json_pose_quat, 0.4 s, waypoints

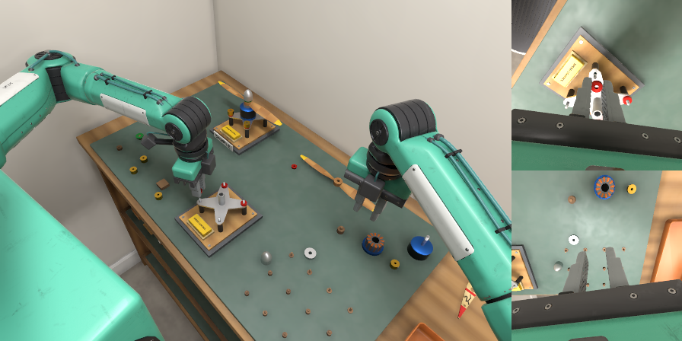R 563 -238 216, -1 0 -100, -2 -100 0, 25. L 452 116 118, 0 0 -100, 94 35 0, 15. Base. Camera 109 -305 769, 54 40 -74, 61 -79 1
{"right": {"position": [0.563, -0.238, 0.216], "rotation": [0.001, 1.000, -0.012, -0.003], "gripper": 0.025}, "left": {"position": [0.452, 0.116, 0.118], "rotation": [0.002, -0.570, -0.822, -0.001], "gripper": 0.015}, "base": [0.000, 0.000, 0.000]}

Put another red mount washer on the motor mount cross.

{"right": {"rotation": [0.002, 1.000, -0.012, -0.002]}, "left": {"position": [0.450, 0.116, 0.109], "rotation": [0.003, -0.570, -0.822, 0.000], "gripper": 0.000}}
